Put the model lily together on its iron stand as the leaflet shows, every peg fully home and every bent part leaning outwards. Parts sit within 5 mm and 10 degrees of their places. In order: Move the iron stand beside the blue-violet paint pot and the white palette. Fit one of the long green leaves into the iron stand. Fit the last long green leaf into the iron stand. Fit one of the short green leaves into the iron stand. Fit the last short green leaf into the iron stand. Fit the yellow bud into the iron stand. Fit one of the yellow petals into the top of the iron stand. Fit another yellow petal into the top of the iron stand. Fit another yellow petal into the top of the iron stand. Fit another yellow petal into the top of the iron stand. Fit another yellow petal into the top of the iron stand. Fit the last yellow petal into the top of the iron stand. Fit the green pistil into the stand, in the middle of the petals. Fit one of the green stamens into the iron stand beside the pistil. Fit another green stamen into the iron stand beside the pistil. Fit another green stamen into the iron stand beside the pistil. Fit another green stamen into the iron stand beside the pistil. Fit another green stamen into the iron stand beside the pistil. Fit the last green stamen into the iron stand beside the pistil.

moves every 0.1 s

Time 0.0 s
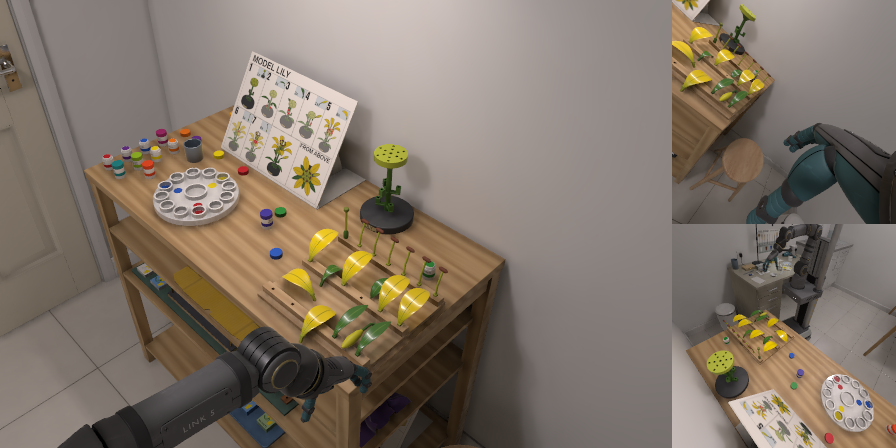C539 R491696390500600500582500557081t513490603i518589604m503590605e413650321

R501500500
R501498500
R501492500e500492500
R501482500e500483500
R501473500e500475500
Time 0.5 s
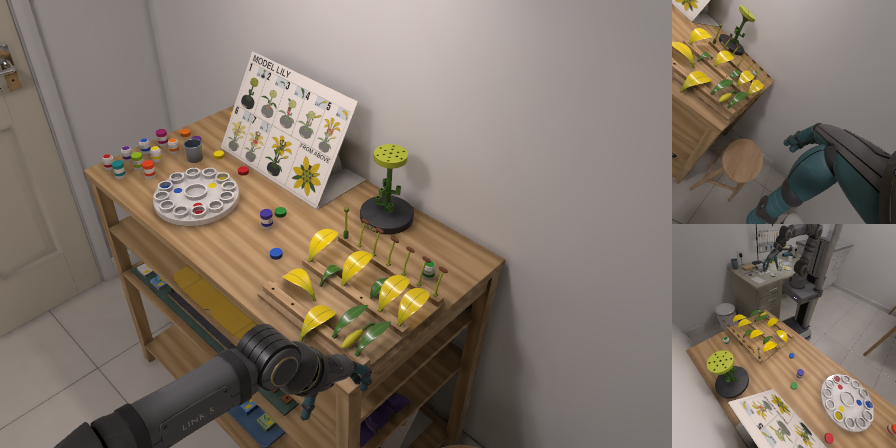C539 R491694390500600500582500557081t513490603i518589604m503590605e413648321

R501467500e500472500
R501467500e500471500
R501468500e500471500
R501470500e500471500
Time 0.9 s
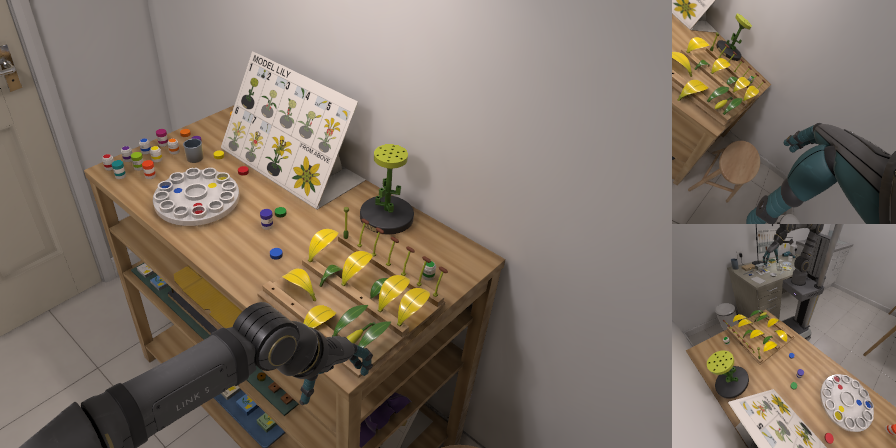C539 R491684390500600500582500557081t513490603i518589604m503590605e413639321

R501471500e500471500
R501471500e500471500
R501474500e500471500
R501480499e500473500
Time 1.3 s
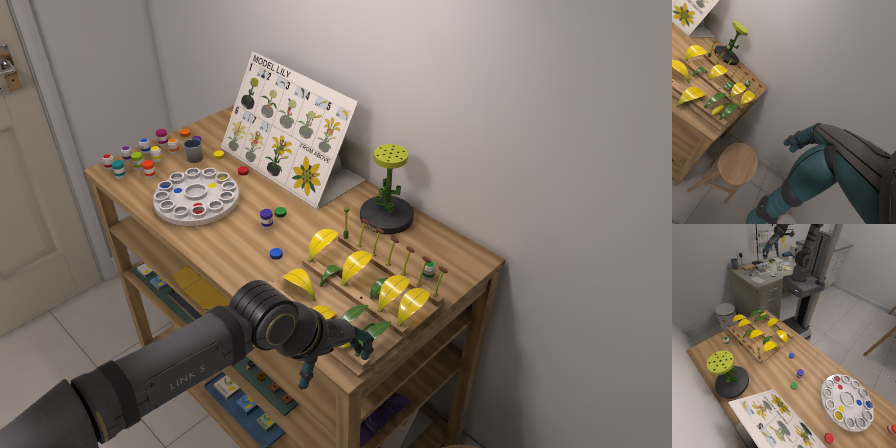C539 R491675390500600500582500557081t513490603i518589604m503590605e413630321

hold
hold
hold
hold
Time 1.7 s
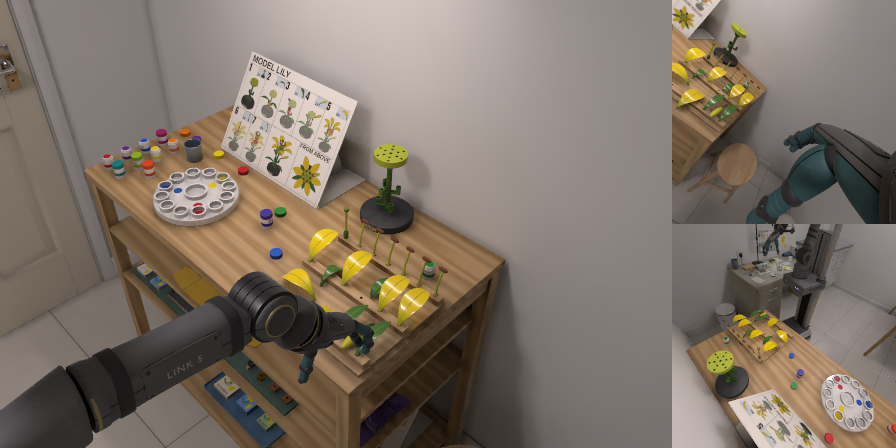C539 R491673390500600500582500557081t513490603i518589604m503590605e413626321

hold
B502503501
B505509502
R501500502 B509517504
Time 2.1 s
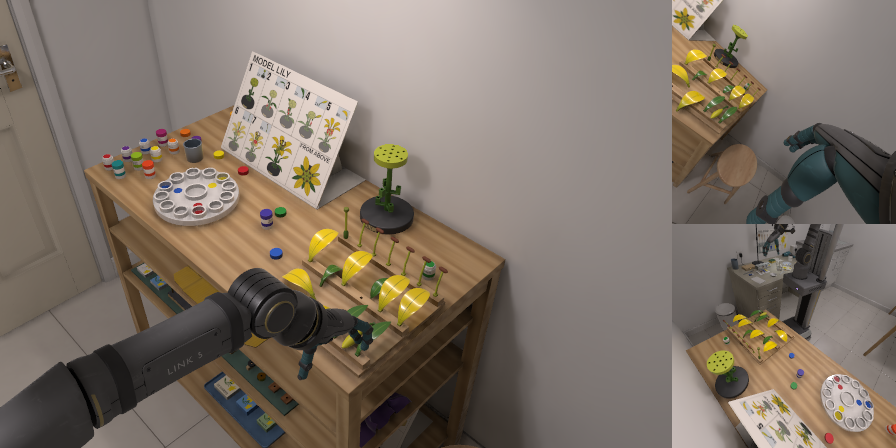C539 R491672393500600500582500557081t513490603i518589604m503590605e413626322

B513525505
B518532507
B521539508
B524545510
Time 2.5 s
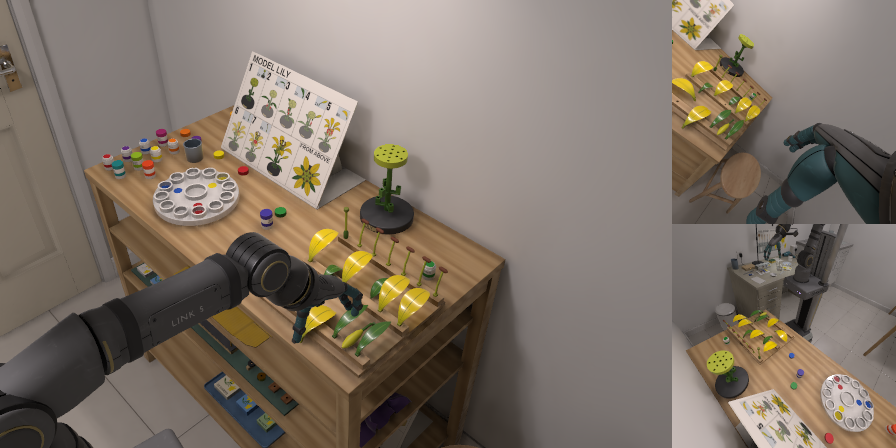C539 R487672411500600500581500559081t513490603i518589604m503590605e411626337

B527551511
B530555512
B532559513
B533562514
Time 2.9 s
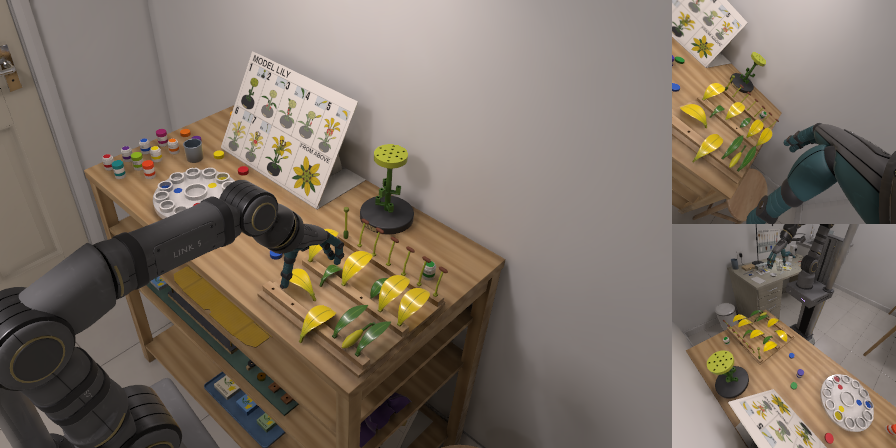C539 R481672440500600500578500562081t513490603i518589604m503590605e408626362

B534563514
B534564514
B534564514
B534563513
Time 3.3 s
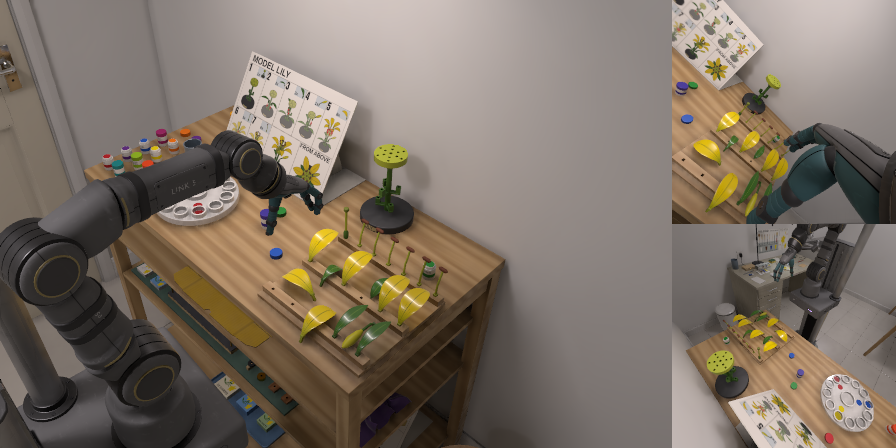C539 R472672473500600500576500565081t513490603i518589604m503590605e402626392

B533560513
B530557513
B528553512
B526548510
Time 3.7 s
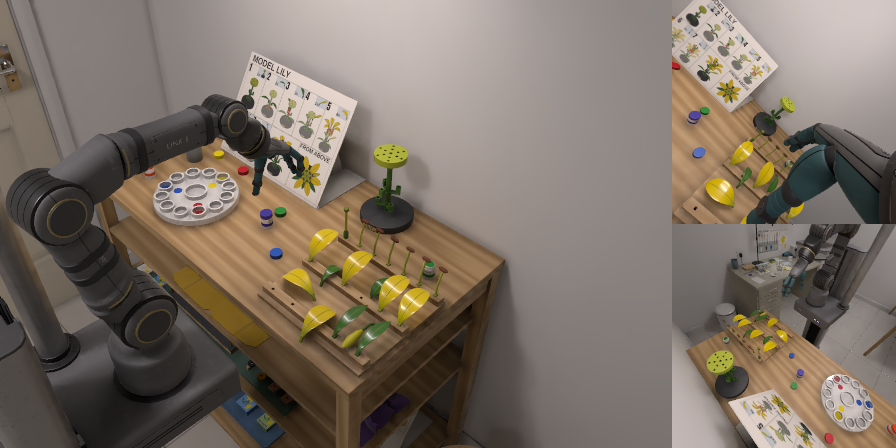C539 R463672501500600500573500568081t513490603i518589604m503590605e396626418

B523542509
B519536508
B515529506
B512521504
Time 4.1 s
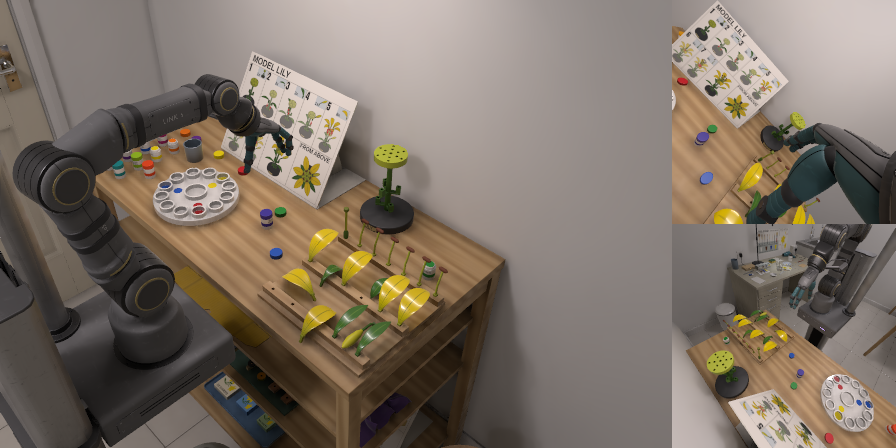C539 R457672518500600500572500569081t513490603i518589604m503590605e392626435

B508513503
hold
hold
hold
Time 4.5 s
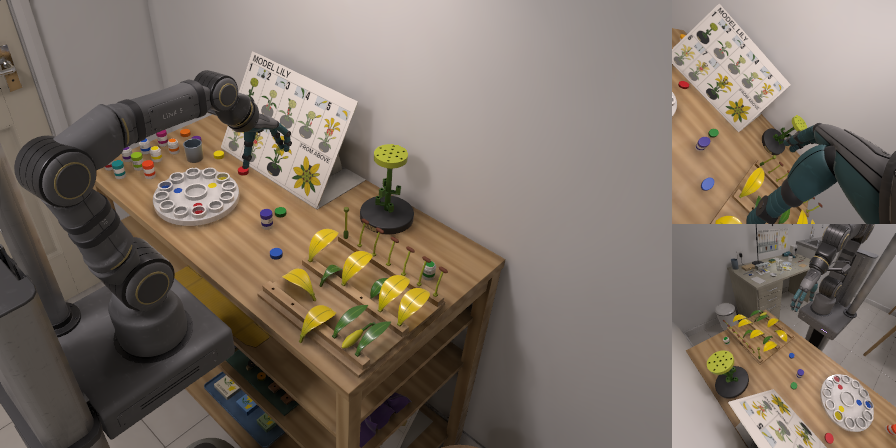C539 R457672521500600500572500570081t513490603i518589604m503590605e391626439

R501500500
hold
hold
hold
R509508511492499498500t500505501i500495501m500494500
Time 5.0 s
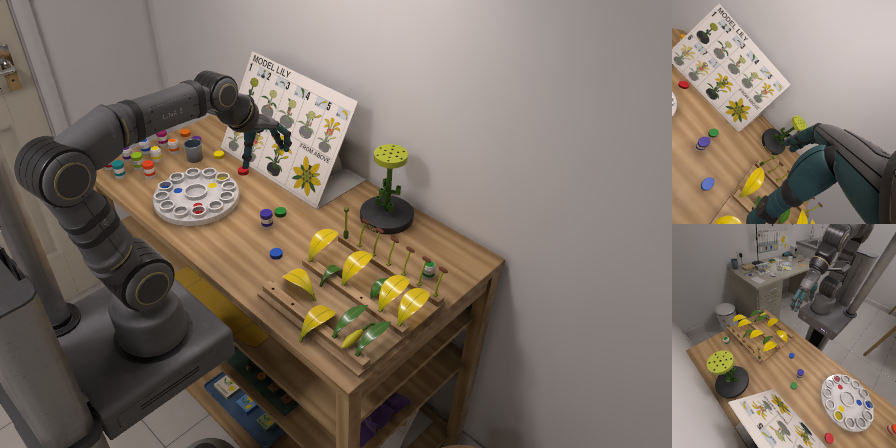C539 R457672521500600500572500570081t513490603i518589604m503589605e391626439

R518518522484498496500t500511501i500489501m500489500
R529530533477497493500t500511501i500487501m500488500
R535537538473496491500t500512500i500489500m500488500
R539542540473496488500t500511500i500489500m500488500
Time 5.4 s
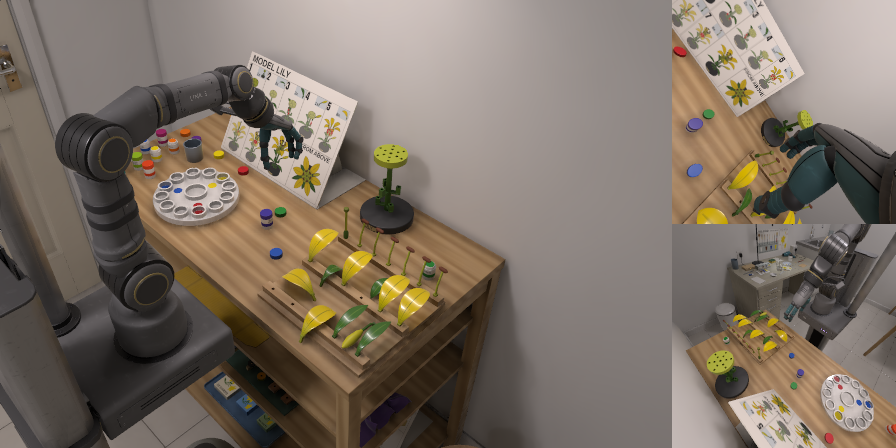C539 R465681529507597476570513570058t513504605i518573606m503574605e402623452

R541544542474496486500t500511500i500491500m500489500
R543546544476495483500t500509500i500495500m500497500
R545546545478494480500t500501500i500499500m500499500
R546545544480491475500t500501500i500498500m500499500
